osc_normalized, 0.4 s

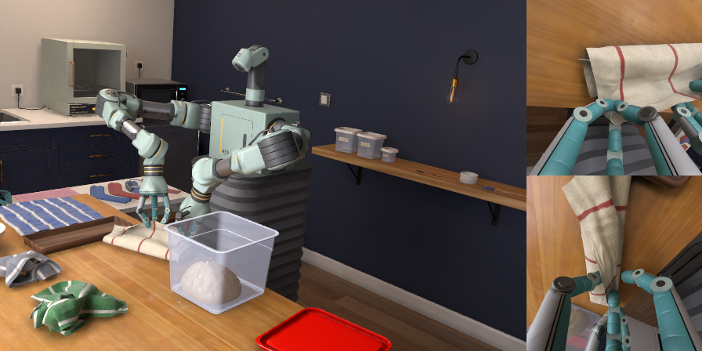R 412 -13 977, 10 24 -97, -99 9 -8, 27, tips 0 -22 146, 18 10 146, -18 10 146. L 368 96 956, 3 -33 -94, 75 -62 24, 0, tips 0 5 147, 6 -4 148, -9 -4 149. Base. Camera 1332 1321 1579, -70 -67 -25, -70 70 9

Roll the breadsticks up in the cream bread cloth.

[0.049, -0.055, 0.179, -0.086, 0.074, 0.196, 0.44, 0.000, -0.032, 0.000, 0.024, 0.018, 0.000, -0.024, 0.019, 0.000, 0.000, 0.000, 0.000, 0.000, 0.000, 0.000, 0.90, 0.000, 0.000, 0.000, 0.000, 0.000, 0.000, 0.000, 0.000, 0.000, 0.000, 0.000, 0.000]
